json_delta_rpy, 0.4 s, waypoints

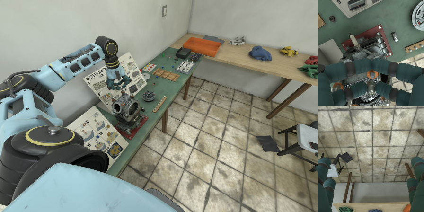R 419 -340 1137, 34 0 -94, 0 100 0, 112, tips 19 -66 131, 19 66 131, -19 66 131, -19 -66 131. L 436 483 1043, 0 0 -100, 91 -42 0, 0, tips 19 7 109, 19 -6 108, -19 -12 109, -19 13 109. Base. Head 31 49. Camera 120 41 1465, 56 34 -75, 52 -85 0

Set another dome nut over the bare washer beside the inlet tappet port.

{"right": {"position": {"x": -0.1, "y": 0.2, "z": 0.1}, "thumb": {"thumb_x": 0.0, "thumb_y": 0.2, "thumb_z": 0.1}, "index": {"index_x": 0.0, "index_y": -0.3, "index_z": 0.1}, "middle": {"middle_x": 0.0, "middle_y": -0.3, "middle_z": 0.1}, "ring": {"ring_x": 0.0, "ring_y": 0.3, "ring_z": 0.1}}, "left": {"position": {"x": 1.7, "y": -0.7, "z": -2.6}, "rotation": {"roll": -0.1, "pitch": -0.1, "yaw": 0.4}, "thumb": {"thumb_x": 0.0, "thumb_y": -0.4, "thumb_z": -0.8}, "index": {"index_x": 0.0, "index_y": 1.4, "index_z": -1.2}, "middle": {"middle_x": 0.0, "middle_y": 3.2, "middle_z": -1.6}, "ring": {"ring_x": 0.0, "ring_y": -3.2, "ring_z": -1.7}}}
